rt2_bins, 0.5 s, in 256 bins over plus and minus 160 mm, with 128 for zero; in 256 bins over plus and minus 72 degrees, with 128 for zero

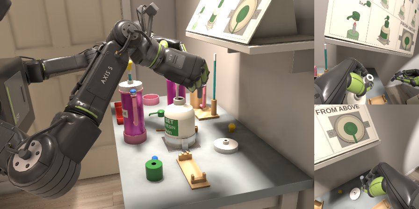R 607 -236 265, 51 54 -67, 73 -68 0, 1, tips 15 36 125, 16 57 126, 7 45 63, -10 43 55, -22 42 51. L 603 -58 277, 2 -84 -54, -100 -2 -1, 8, tips 19 -30 124, 17 -62 125, 7 -46 62, -10 -43 56, -22 -42 51. Base. Camera 382 -857 446, 17 92 -34, 98 -20 -5

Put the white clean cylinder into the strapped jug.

0 128 128 128 128 128 128 254 128 128 128 128 128 128 128 128 128 128 128 128 128 128 128 128 128 85 128 128 127 255 127 128 128 128 128 128 128 128 128 128 128 128 128 128 128 128 128 128
